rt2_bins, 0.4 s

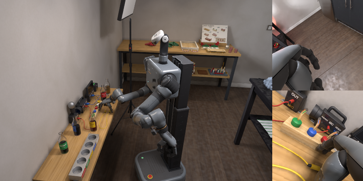R 470 -246 27, 6 -3 -100, 85 -52 7, 96, tips 17 -13 122, 29 105 124, 6 108 124, -13 40 67. L 258 581 250, 26 3 -96, 85 -49 22, 10, tips 17 -28 108, 26 -65 109, 6 -44 75, -13 -41 67. Base. Camera 631 1294 1084, -24 -84 -49, -96 28 1

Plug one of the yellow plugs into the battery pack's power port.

0 132 127 128 128 128 128 0 128 128 128 128 129 128 128 127 129 128 128 128 128 128 128 128 128 128 229 128 128 128 128 128 128 128 128 128 128 128 128 128 128 128
